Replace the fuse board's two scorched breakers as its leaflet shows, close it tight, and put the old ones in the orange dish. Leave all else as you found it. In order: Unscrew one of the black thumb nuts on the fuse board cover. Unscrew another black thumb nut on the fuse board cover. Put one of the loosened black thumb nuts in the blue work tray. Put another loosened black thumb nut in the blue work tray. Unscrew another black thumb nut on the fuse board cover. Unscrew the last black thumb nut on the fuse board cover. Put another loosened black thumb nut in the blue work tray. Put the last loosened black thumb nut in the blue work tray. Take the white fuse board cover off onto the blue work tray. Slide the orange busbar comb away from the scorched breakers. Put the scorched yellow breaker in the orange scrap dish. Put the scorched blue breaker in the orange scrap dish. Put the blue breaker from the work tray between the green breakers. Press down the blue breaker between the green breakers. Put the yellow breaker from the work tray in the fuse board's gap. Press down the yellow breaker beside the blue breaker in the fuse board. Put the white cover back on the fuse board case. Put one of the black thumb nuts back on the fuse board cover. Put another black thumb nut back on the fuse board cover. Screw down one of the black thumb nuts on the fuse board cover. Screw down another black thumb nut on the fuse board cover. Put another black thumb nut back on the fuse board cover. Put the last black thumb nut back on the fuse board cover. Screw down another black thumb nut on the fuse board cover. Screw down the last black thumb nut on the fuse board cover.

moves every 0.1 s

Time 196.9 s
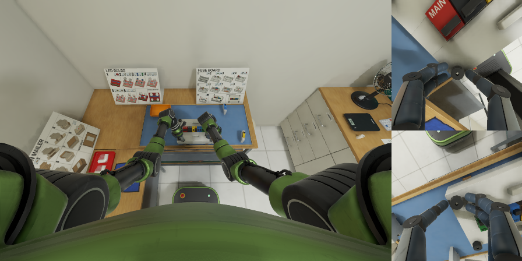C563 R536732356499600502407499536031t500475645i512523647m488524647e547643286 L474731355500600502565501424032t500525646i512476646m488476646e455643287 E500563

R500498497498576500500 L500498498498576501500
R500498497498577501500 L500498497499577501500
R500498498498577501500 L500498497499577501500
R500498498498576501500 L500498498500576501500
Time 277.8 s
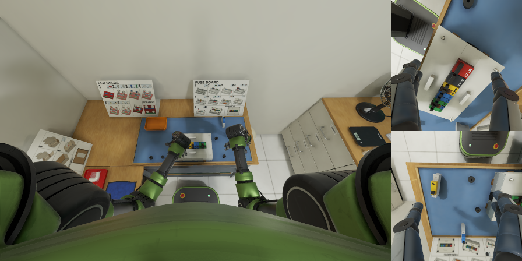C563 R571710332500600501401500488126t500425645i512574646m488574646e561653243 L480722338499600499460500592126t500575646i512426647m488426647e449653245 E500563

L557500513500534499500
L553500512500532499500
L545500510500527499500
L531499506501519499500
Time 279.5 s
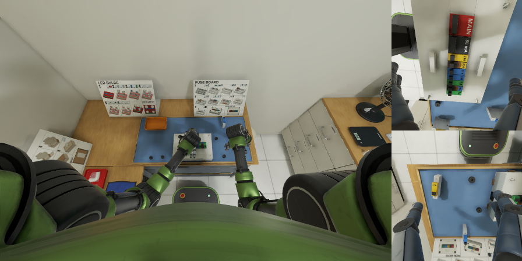C563 R572710332500600500401500489126t500425645i512574646m488574646e561653243 L499723343500600500498500600126t500602628i512399629m488399629e454652253 E500563

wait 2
Rt500495498i500504498m500504498
Rt500486492i500514493m500514493
Rt500478486i500522487m500522487
Rt500478484i500523485m500523485
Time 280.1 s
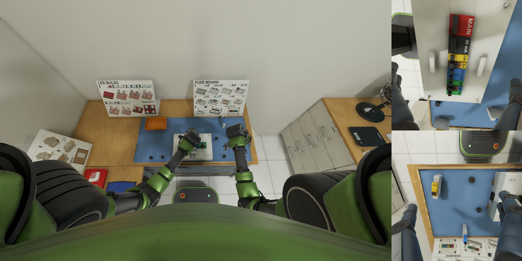C563 R572710332500600500401500489126t500412638i512587640m488587640e561653244 L499723343500600500498500600126t500602627i512399629m488399629e454652253 E500563

Rt500485488i500516488m500516488
hold
Ri500503497m500503497
hold
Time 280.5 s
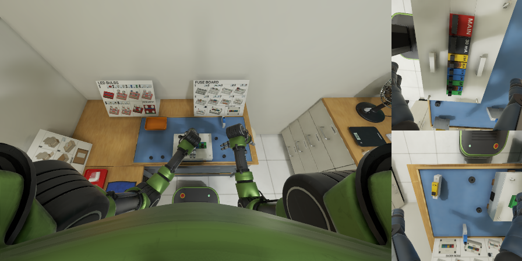C563 R572710332500600500401500489126t500399628i512602629m488602629e561653243 L499723343500600500498500600126t500602627i512399629m488399629e454652253 E500563

L500501499t500495503i500505503m500505503
L499509499t500487509i500513508m500513508
L499519499t500487509i500513508m500513508
L498524500t500488508i500512508m500512508
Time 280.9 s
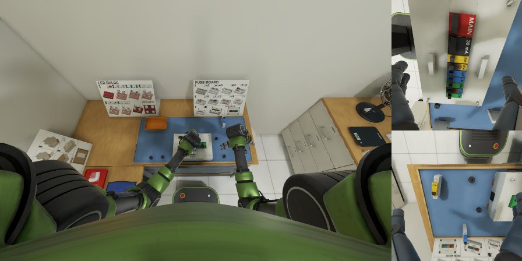C563 R572710332500600500401500489126t500399628i512601629m488602629e561653244 L499726343500600500498500600126t500590636i512411637m488411637e454652253 E500563

L499524500t500489508i500512508m500512508
L499516500t500491505i500507504m500508504
L500509499t500499501i500502502m500502502
Lt500494503i500504502m500504502
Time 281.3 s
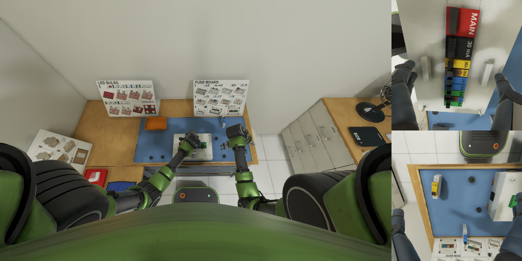C563 R572710332500600500401500489126t500399628i512601629m488602629e561653243 L499731343500600500498500600126t500582641i512418642m488418642e455652254 E500563

Lt500480507i500515506m500515506
Lt500495503i500507504m500506503
Lt500493501i500509502m500508502
Lt500496501i500505502m500505502
Lt500475505i500520505m500521505
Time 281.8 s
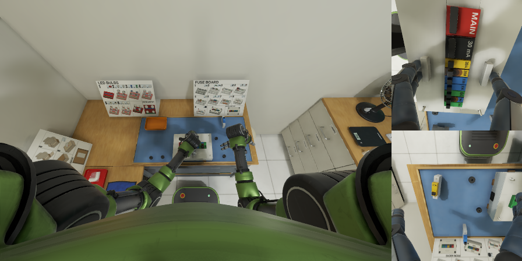C563 R572710332500600500401500489126t500399628i512601629m488602629e561653244 L499731343500600500498500600124t500570646i512429647m488429646e455652255 E500563

Lt500455503i500535505m500536505
L499499499t500444500i500544504m500544504
L499494499i500544504m500544504
L499489499t500445499i500546503m500546503
L500483499
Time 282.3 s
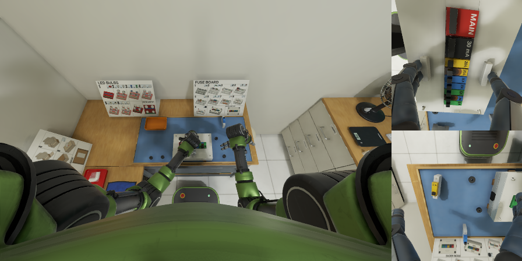C563 R572710332500600500401500489126t500399628i512601629m488602629e561653243 L499730342500600500498500600121t500568646i512430647m488430647e455652254 E500563

L500480498
L500474498
L500469499
L500466500
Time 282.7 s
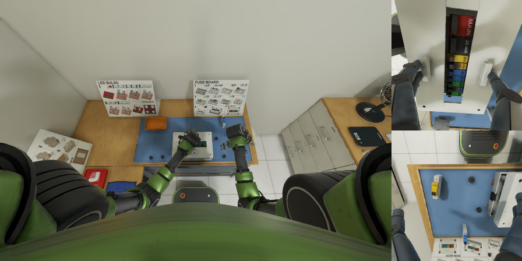C563 R572710332500600500401500489126t500399628i512601629m488602629e561653243 L499722343500600500498500600121t500568646i512430647m488430647e454653253 E500563

L499467500
L499476499
hold
hold
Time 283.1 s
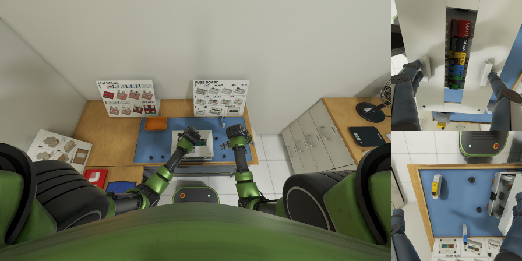C563 R572710332500600500401500489126t500399628i512601629m488602629e561653243 L499715343500600500497500600121t500568646i512430647m488430647e454653252 E500563

hold
hold
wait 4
Rt500505504i500494504m500494504 L486499501500490499500
L471499504500479499500
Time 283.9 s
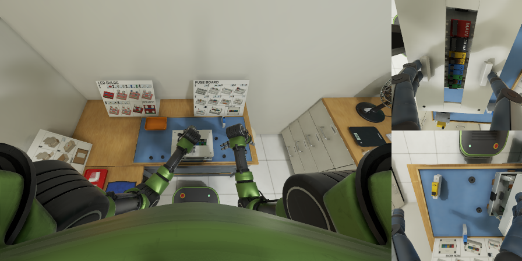C563 R572710332500600500401500489126t500399629i512600630m488601630e561653243 L498715343500600500496500600121t500568646i512430647m488430647e453653252 E500563

Rt500503502i500498502m500497502 L453500506500467500500
Rt500507504i500495503m500496503 L443500508500459500500
Rt500501500i500498500m500498501 L436501508500454501500
Rt500506504i500494503m500493504 L433501509500451501500
